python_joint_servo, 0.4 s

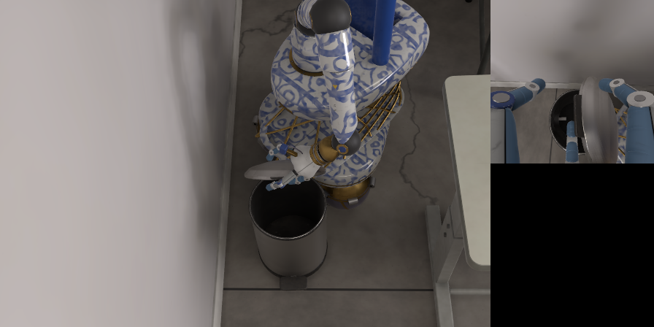R joints -54 39 2 118 -62 57 -90, 412 198 598, 51 -53 -68, -85 -40 -34, 89, tips 0 -53 147, 45 26 147, -46 26 146. Torso joints 251. Camera 951 913 2138, -28 -45 -85, -73 67 -11
arm.servo_j([-0.941, 0.676, 0.042, 2.064, -1.079, 0.995, -1.566])
arm.gripper.move(0.089)
arm.move_thumb(0.000, -0.053, 0.147)
arm.move_index(0.045, 0.026, 0.147)
arm.move_middle(-0.046, 0.026, 0.146)
torso.move(0.251)

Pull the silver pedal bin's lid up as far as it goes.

arm.servo_j([-0.932, 0.484, 0.072, 2.256, -0.910, 1.101, -1.550])
arm.gripper.move(0.088)
arm.move_index(0.046, 0.026, 0.147)
arm.move_middle(-0.044, 0.026, 0.146)
